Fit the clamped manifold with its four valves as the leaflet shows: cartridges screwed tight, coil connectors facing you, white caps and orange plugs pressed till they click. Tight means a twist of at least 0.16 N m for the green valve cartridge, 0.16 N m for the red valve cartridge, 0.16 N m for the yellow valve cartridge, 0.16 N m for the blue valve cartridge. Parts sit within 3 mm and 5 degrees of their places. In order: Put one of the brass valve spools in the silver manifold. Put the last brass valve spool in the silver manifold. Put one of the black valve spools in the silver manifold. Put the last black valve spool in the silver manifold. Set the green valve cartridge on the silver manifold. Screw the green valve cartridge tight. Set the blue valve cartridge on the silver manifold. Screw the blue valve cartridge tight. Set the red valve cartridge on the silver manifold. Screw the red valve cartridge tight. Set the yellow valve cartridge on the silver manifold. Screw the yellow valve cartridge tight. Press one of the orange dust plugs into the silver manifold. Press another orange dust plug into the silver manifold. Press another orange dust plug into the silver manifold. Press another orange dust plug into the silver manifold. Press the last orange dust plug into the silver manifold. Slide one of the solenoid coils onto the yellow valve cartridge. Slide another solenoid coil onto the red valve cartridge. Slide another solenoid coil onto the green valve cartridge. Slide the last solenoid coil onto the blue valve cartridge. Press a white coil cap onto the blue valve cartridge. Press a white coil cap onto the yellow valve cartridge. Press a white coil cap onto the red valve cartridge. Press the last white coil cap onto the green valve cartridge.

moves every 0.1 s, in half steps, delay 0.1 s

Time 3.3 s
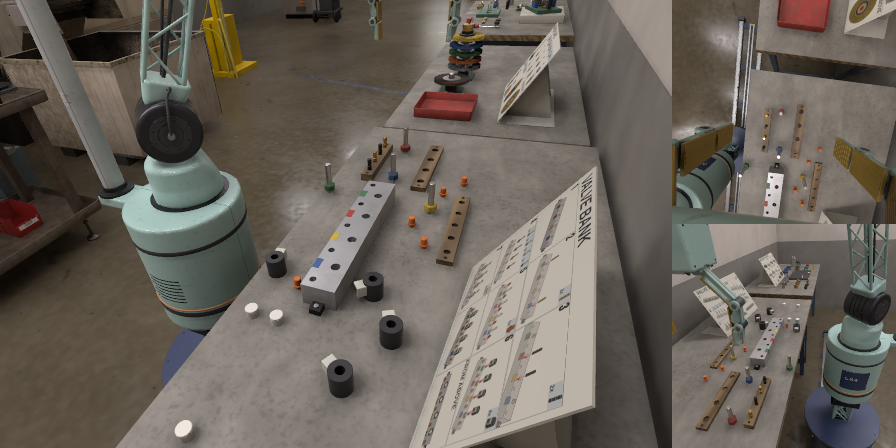C536 R547561536500600500591500459176e447429494

hold
B495500500
B483500500
B468499500
B455499500
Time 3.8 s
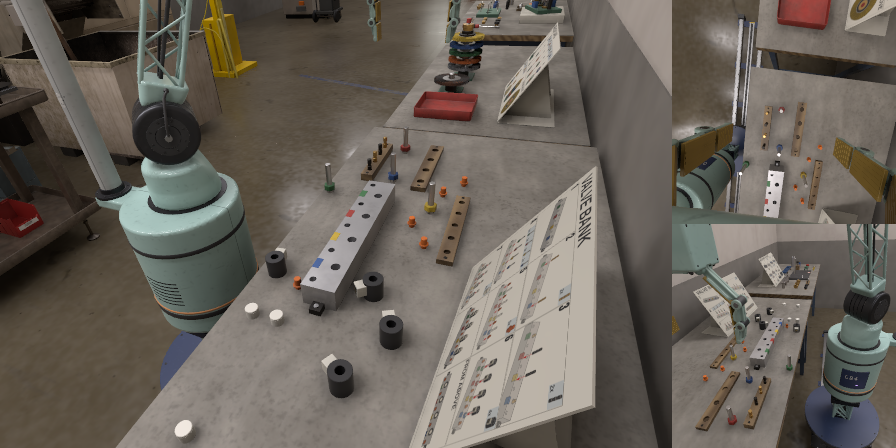C536 R546561532500600499591500459176e447429492

B448500500
B449500500
B456499500
B470499500
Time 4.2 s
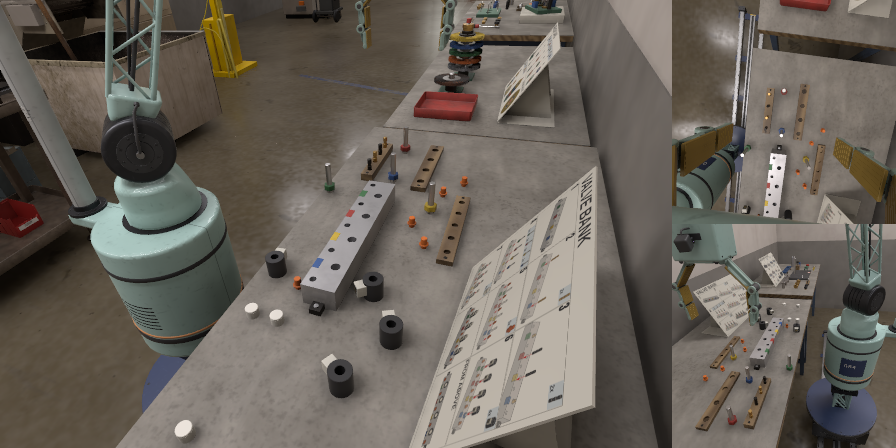C536 R537560513500600500591500459176e439429474

B486500500
hold
hold
hold
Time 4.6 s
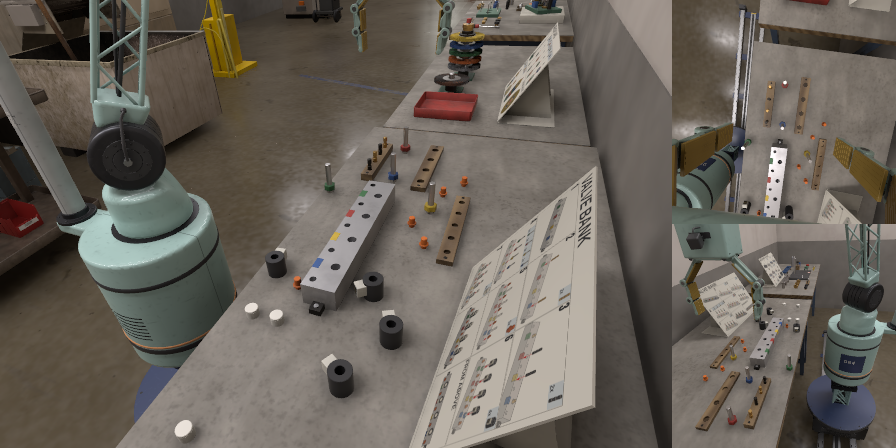C536 R535561508500600500591500459176e435429466

hold
hold
R496498520500502500460
R493498544500504500460
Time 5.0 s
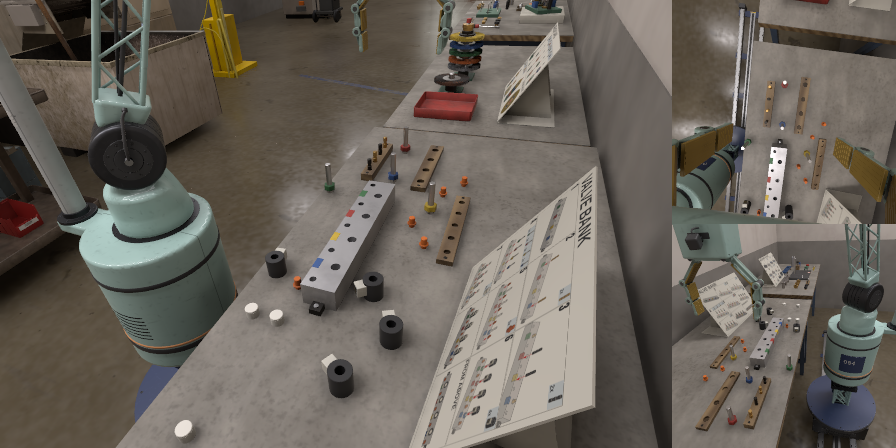C536 R535560508500600500591500459176e435429466

R488508572500506500460
R485526588500508500460
R484554591500510500460
R484578585502512501460
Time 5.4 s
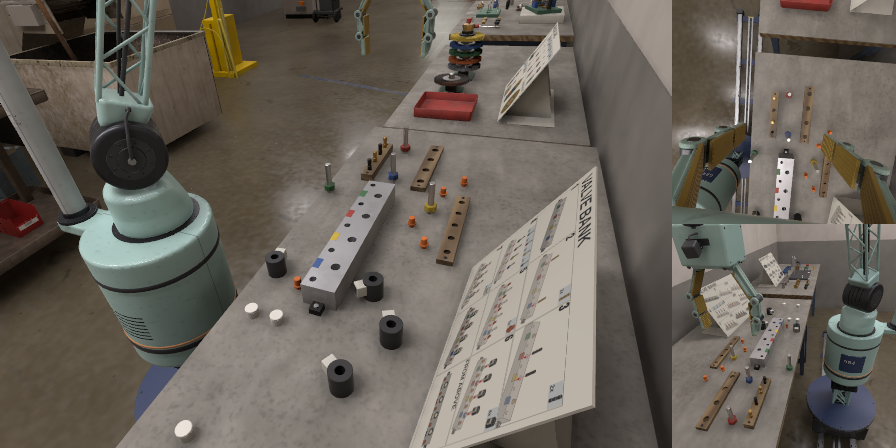C536 R533564523500600499589500454135e437430472

R489598568504512501460
R490606551504512499460
R495612536504512499460
R496616528504512499460
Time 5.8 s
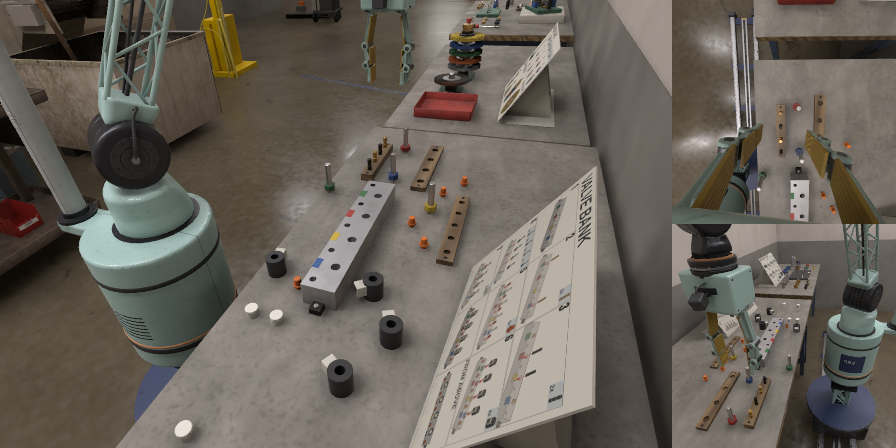C536 R531584537499600498584500447077e446436483

R497618518504512499461
R496616511503510497500
R498600506503508497500
R499584502503508499500
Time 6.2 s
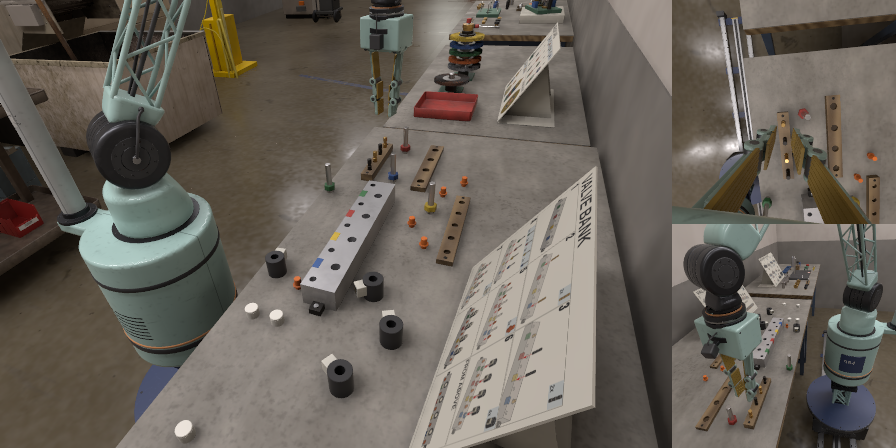C536 R530608541499600499580500440031e457443492

R500562500503506499500
R500546500
R500524500
R501508498
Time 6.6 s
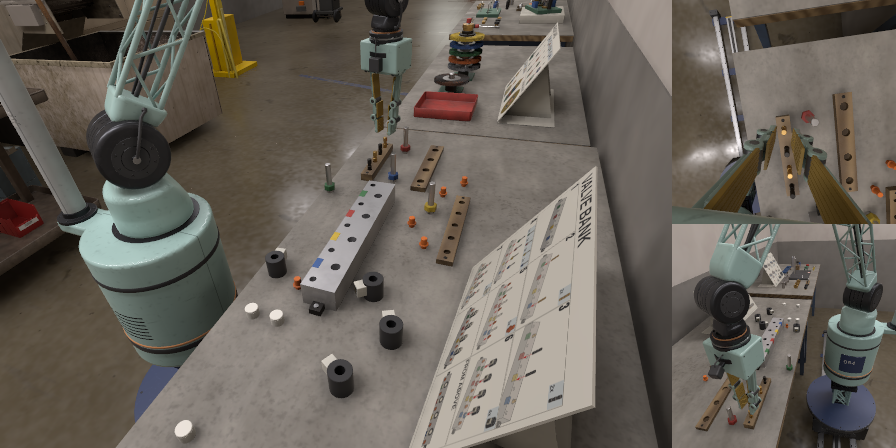C536 R530621541499600499578500437031e464449497

hold
hold
R500516500
R500528500
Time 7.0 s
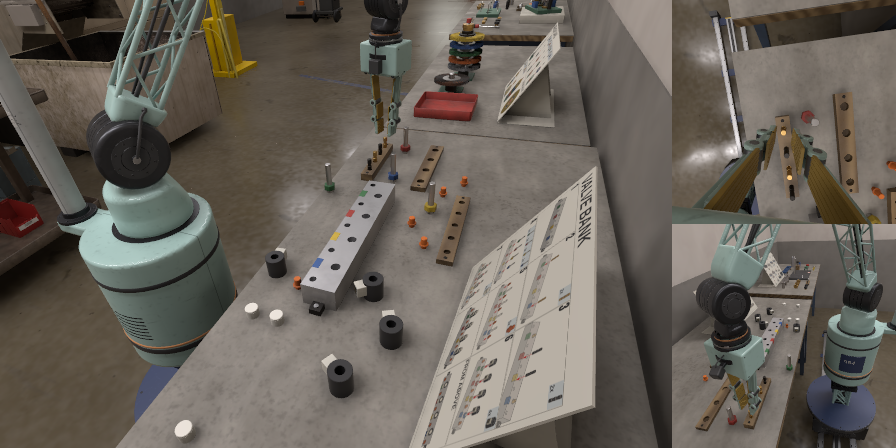C536 R530621541500600500578500437031e464449497

R499532502
R498522499
R500510500
hold
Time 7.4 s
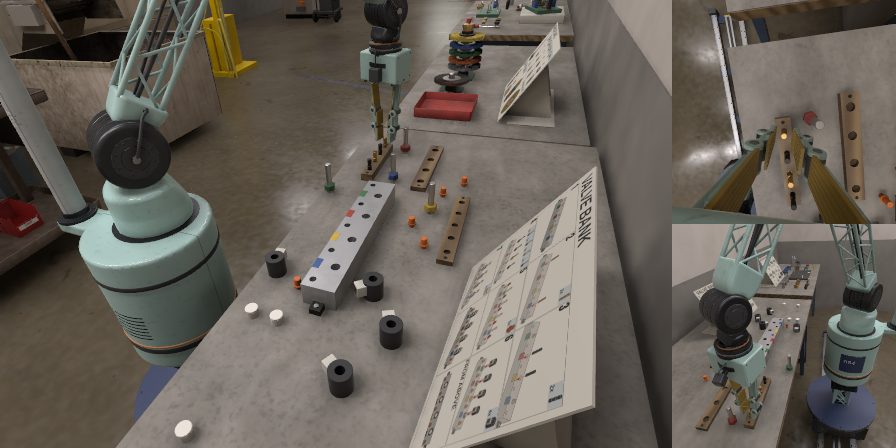C536 R530627541500600500578500437031e467452499

hold
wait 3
R500500500500502500469
hold
hold
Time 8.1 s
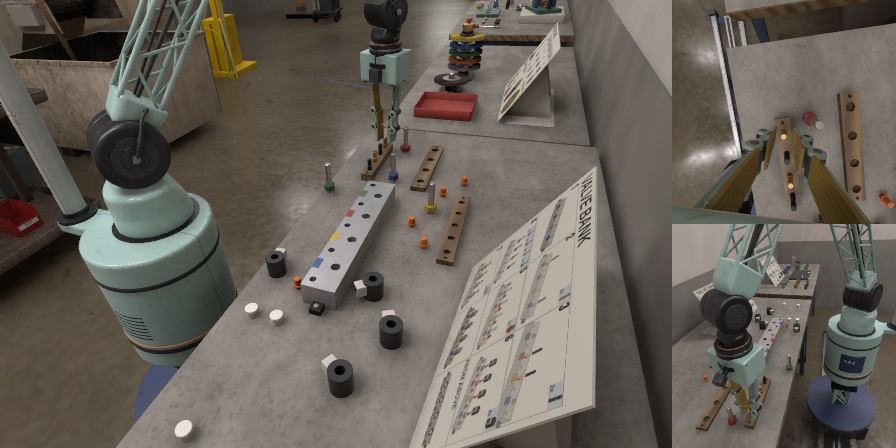C536 R530627541500600500577500437031e467452499

hold
hold
hold
R500486500
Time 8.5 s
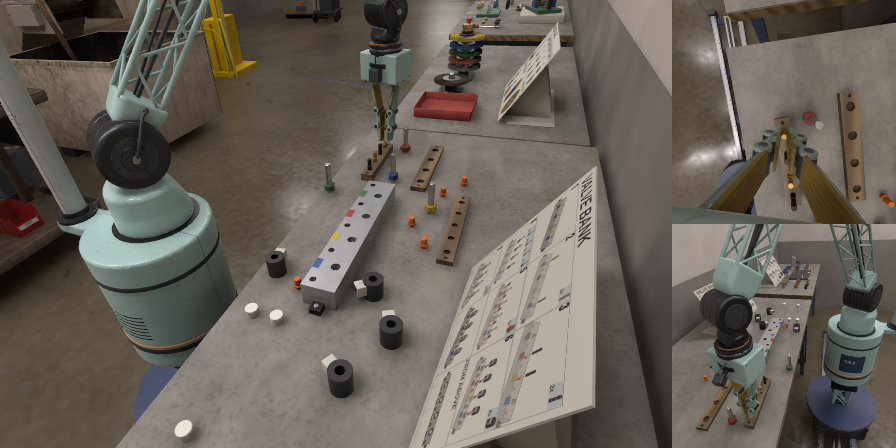C536 R530627541500600500577500437011e467452499

R500462500
R497434489
R495412469
R490412438
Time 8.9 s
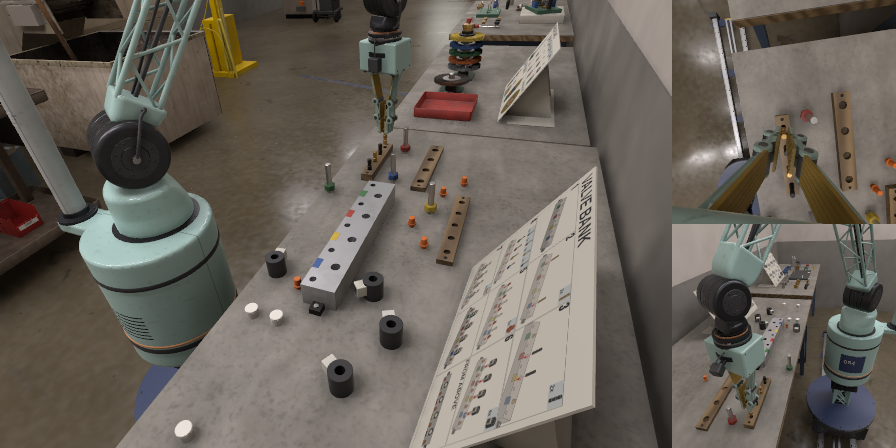C536 R530617539500600500577500437011e463448496

R485432405
R482458383
R481476373
R480488370
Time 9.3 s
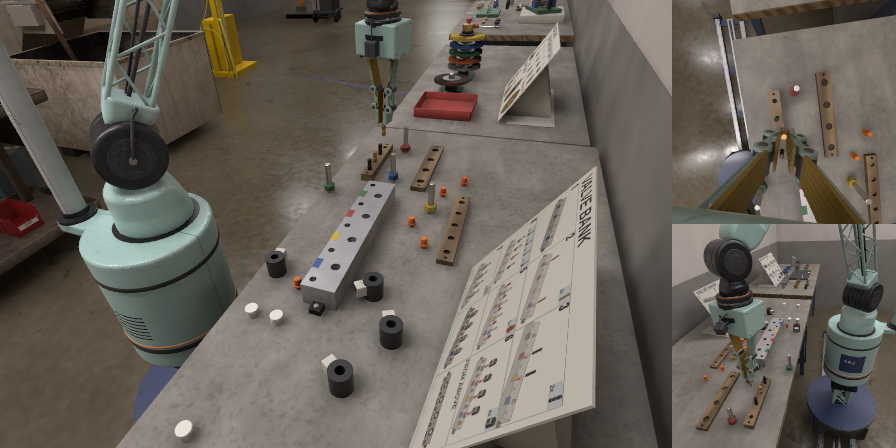C536 R526604517501600502578501437011e450436477

R480496368
R480498368
R480502368
R480504368
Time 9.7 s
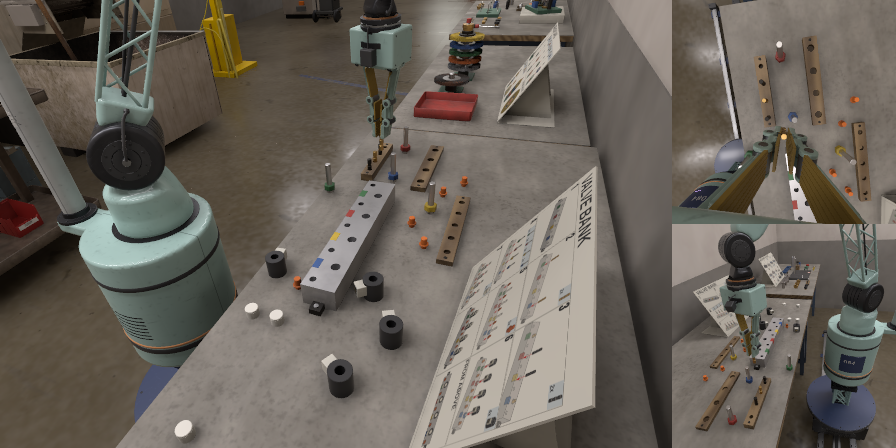C536 R522603493500600503578501437011e446433467

R480510370
R481520379
R484534397494500500500
R487542427
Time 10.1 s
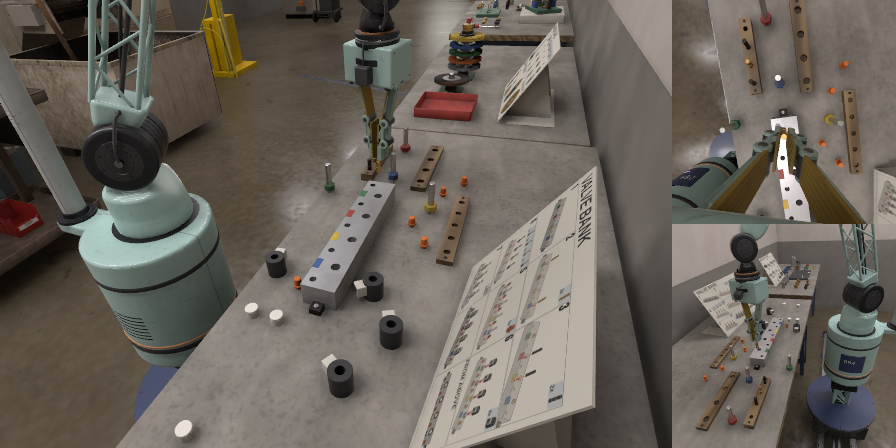C536 R518606467500600503578502437011e443430455

R494544460
R496534486
hold
hold
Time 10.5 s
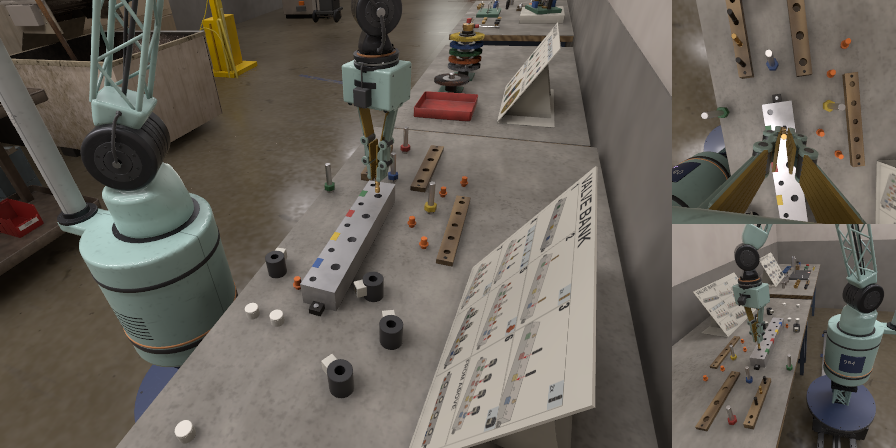C536 R516613460500600501578501437011e448432452

R501500498
hold
R501504498
R503506499
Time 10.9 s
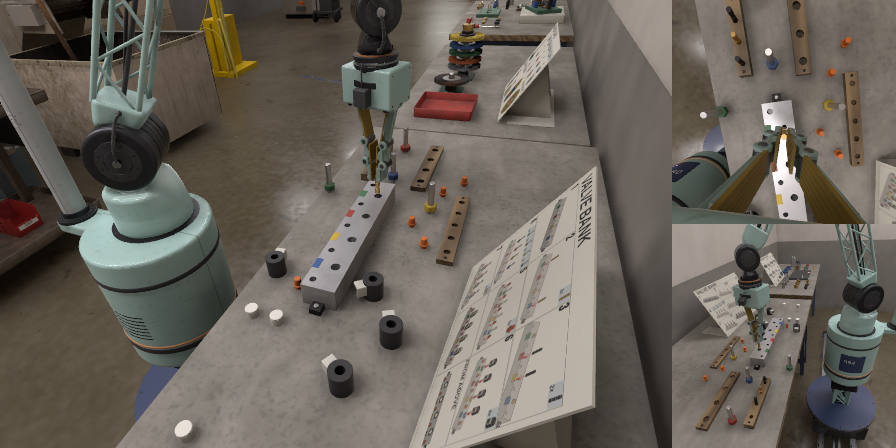C536 R516613460500600500578500437011e449432452

R503512499
R501516498
R500520500
R500520500
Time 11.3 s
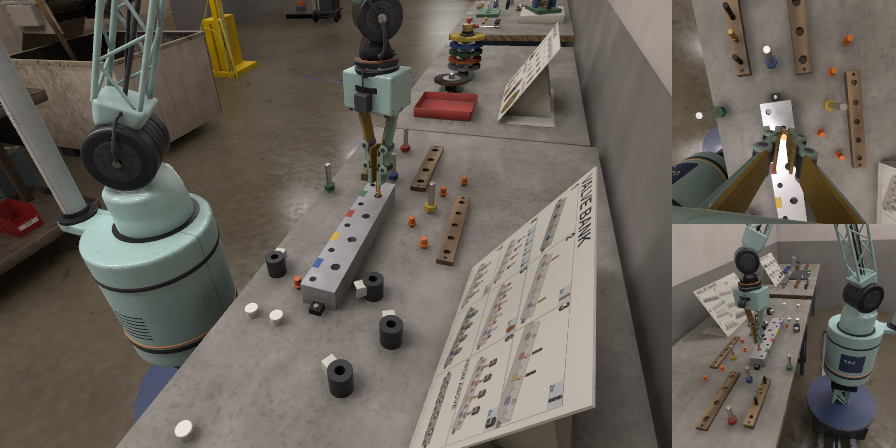C536 R517616459500600500578500437011e451433452

R500526500
R500534500
R500534500
R500524500
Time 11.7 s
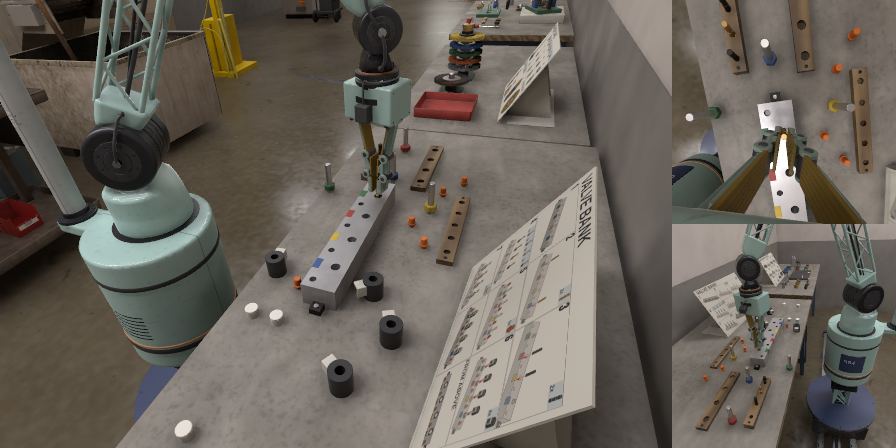C536 R517623459500600500578500437011e456436453

R500514500
R500506500
hold
hold
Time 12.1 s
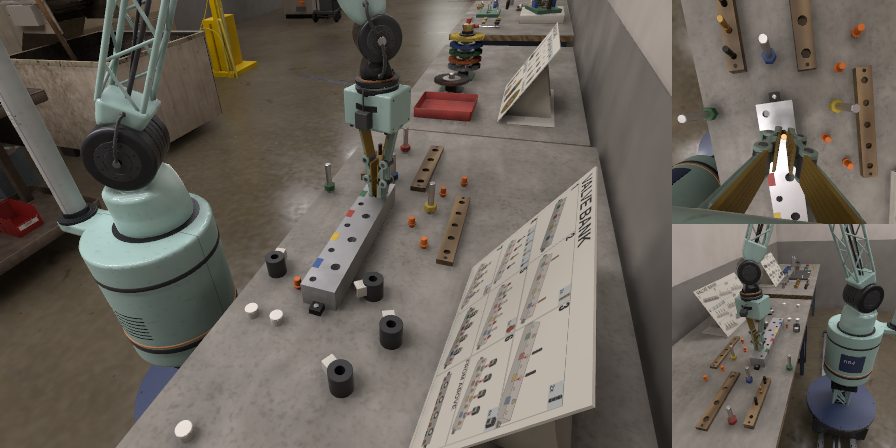C536 R517625459500600500578500437011e459437453

R500502500500500500520
hold
hold
hold
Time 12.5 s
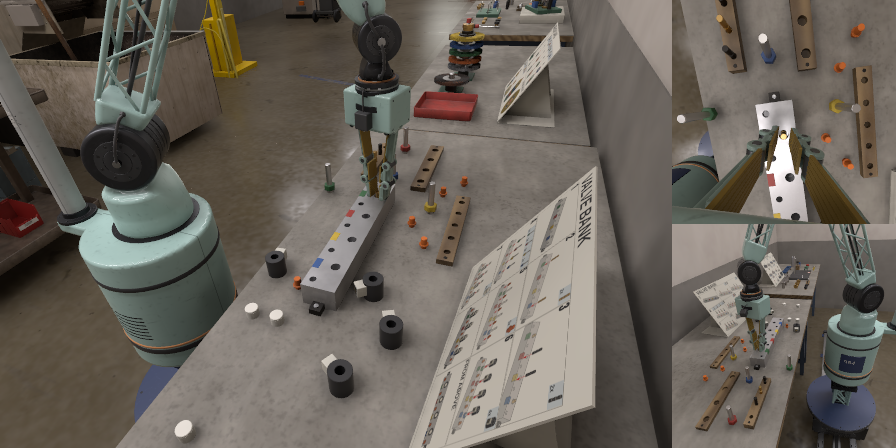C536 R517625459500600500578500437030e460437453

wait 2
R501488503
R500468508
R501448530
R503442564
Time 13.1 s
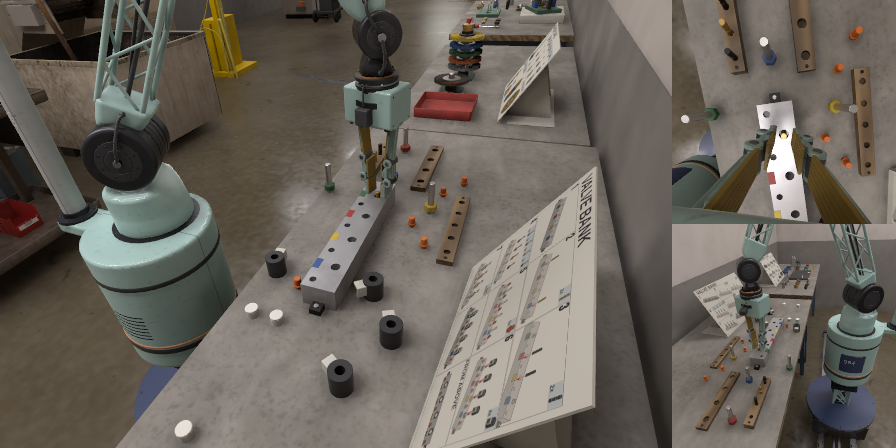C536 R517622460500600500578500437031e457436453

R504448594
R505466613
R506482621
R505494625
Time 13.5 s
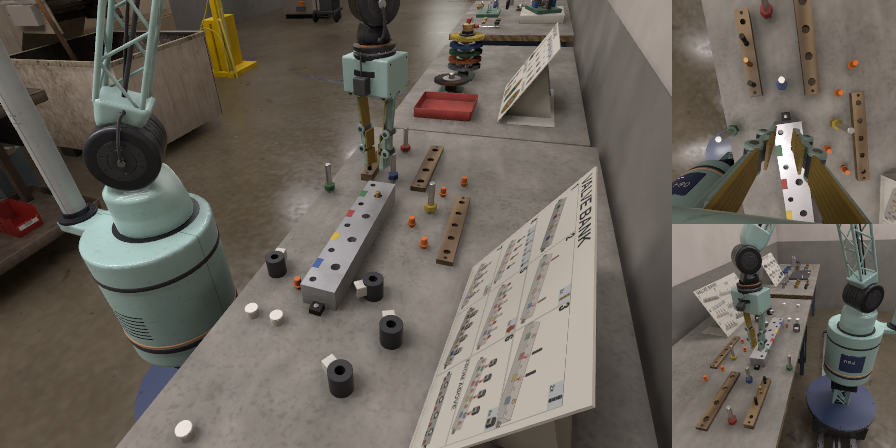C536 R518611480501600499577499437031e448433464

R504502627
R506510628
R504522614
R503534593
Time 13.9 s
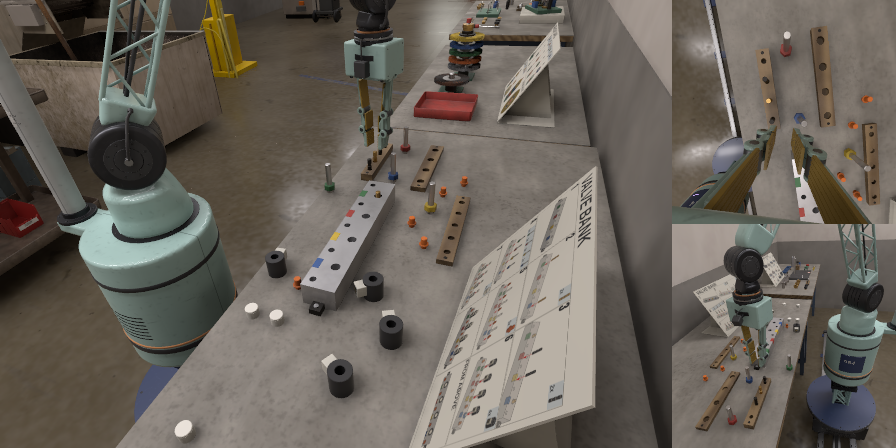C536 R519612503501600498577498437031e450436474

R503542564
R501542536
R500530515
hold
